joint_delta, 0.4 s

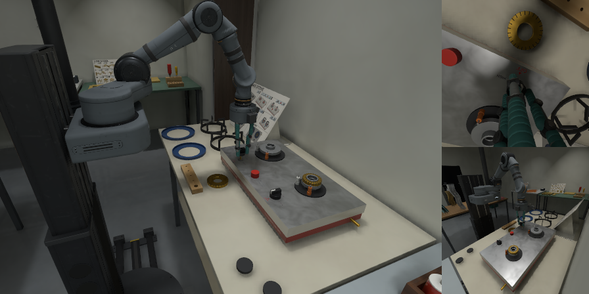R joints -57 65 51 103 -8 30 97, 521 76 120, 0 0 -100, -93 38 0, 36. Torso joints 876. Base. Camera 109 -728 588, 33 83 -45, 93 -37 1

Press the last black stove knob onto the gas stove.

R501496511492502496504464 B500500500
